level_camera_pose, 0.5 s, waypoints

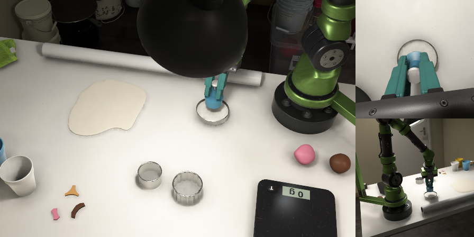R 93 707 731, -12 95 -28, -92 0 39, 19. Camera 799, 0 74 67, 100 0 0
R523677433488595472408500539019

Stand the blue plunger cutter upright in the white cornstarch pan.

R524679434488596473408500539012
